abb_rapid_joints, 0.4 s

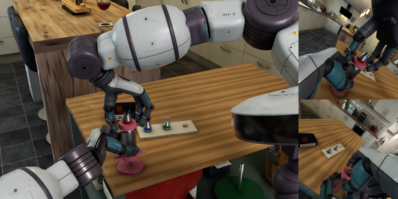R joints 161 2 -111 85 -68 110 -27, 696 102 160, -2 1 -100, 13 -99 -2, 60, tips 21 18 153, 30 99 155, 6 98 155. L joints 113 70 -79 133 38 -35 124, 695 107 85, 22 -86 -47, -97 -25 0, 39, tips 21 -26 153, 29 -85 154, 6 -85 154. Torso joints 274. Camera -120 368 647, 83 -34 -44, -39 -92 -3
T_ROB_R: MoveAbsJ [161.3,1.8,-111.3,85.0,-67.6,109.6,-26.9], vmax, fine, tool0;
T_ROB_R: g_MoveTo 60.4;
T_ROB_R: Set_thumb [21.5,17.6,153.5];
T_ROB_R: Set_index [30.3,98.5,155.0];
T_ROB_R: Set_middle [5.9,98.3,154.8];
T_ROB_L: MoveAbsJ [112.9,70.1,-79.4,132.5,38.4,-35.3,124.4], vmax, fine, tool0;
T_ROB_L: g_MoveTo 38.9;
T_ROB_L: Set_thumb [20.9,-25.7,153.1];
T_ROB_L: Set_index [29.4,-84.6,154.5];
T_ROB_L: Set_middle [5.8,-85.2,154.2];
Set_torso [274.1];

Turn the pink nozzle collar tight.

T_ROB_R: MoveAbsJ [157.8,13.9,-101.7,103.2,-94.1,95.4,-65.5], vmax, fine, tool0;
T_ROB_R: g_MoveTo 59.5;
T_ROB_R: Set_thumb [21.4,18.7,153.5];
T_ROB_R: Set_index [30.3,97.6,155.0];
T_ROB_R: Set_middle [5.9,97.3,154.8];
T_ROB_L: MoveAbsJ [112.8,70.1,-79.4,132.5,38.3,-35.2,124.5], vmax, fine, tool0;
T_ROB_L: g_MoveTo 23.7;
T_ROB_L: Set_thumb [23.9,-58.7,144.1];
T_ROB_L: Set_index [29.4,-63.8,147.8];
T_ROB_L: Set_middle [6.5,-74.5,150.9];
